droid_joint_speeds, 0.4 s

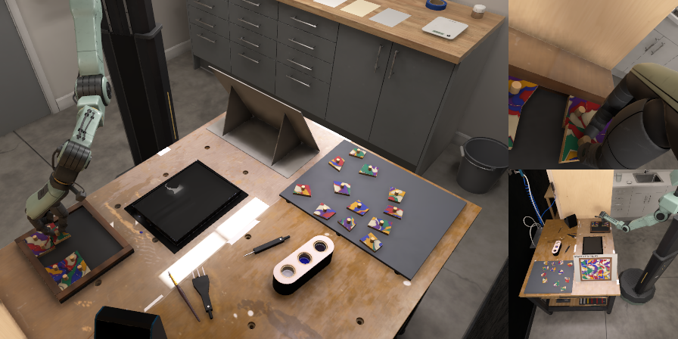R joints -23 39 60 -36 -88 72, 750 164 56, 0 0 -100, 63 -78 0, 0, tips 19 41 149, 22 68 150, 8 52 86, -13 48 77. Torso joints 705. Base. Camera 1326 925 1027, -70 -19 -69, -26 97 0

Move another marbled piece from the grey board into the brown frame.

[-0.01, -0.03, 0.00, -0.03, 0.07, 0.03, 1.00, 0.000, 0.000, 0.000, 0.000, 0.000, 0.000, 0.000, 0.000, 0.000, 0.000, 0.000, 0.000, 0.000, 0.000, 0.000, 0.000]
